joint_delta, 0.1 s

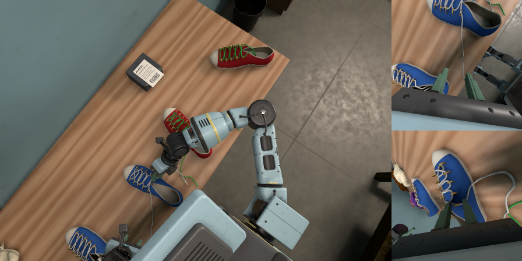R joints 128 55 -98 116 115 -48 66, 475 -109 86, 3 68 -73, -23 -71 -67, 27. L joints 129 36 -68 123 106 -101 19, 395 108 190, 5 -13 -99, -95 -32 0, 40. Torso joints 314. Base. Camera 350 -181 1175, 10 -16 -98, -80 -60 1

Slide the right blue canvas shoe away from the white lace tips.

R499501500501500500500500 B500500500
